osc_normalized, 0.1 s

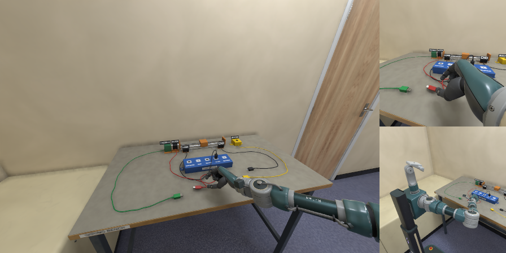R 537 -244 67, 39 63 -67, 91 -17 37, 13, tips 15 27 124, 15 66 126, 6 44 74, -10 40 66, -21 39 60. Base. Head -17 23. Camera 141 -32 527, 88 -27 -39, -29 -96 0

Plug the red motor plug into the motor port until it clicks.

[0.003, 0.005, -0.010, 0.002, 0.006, -0.020, 0.74, 0.000, 0.000, 0.000, 0.000, 0.000, 0.000, 0.000, 0.000, 0.000, 0.000, 0.000, 0.000, 0.000, 0.000, 0.000, 0.000, 0.000, 0.000, 0.000, 0.000]
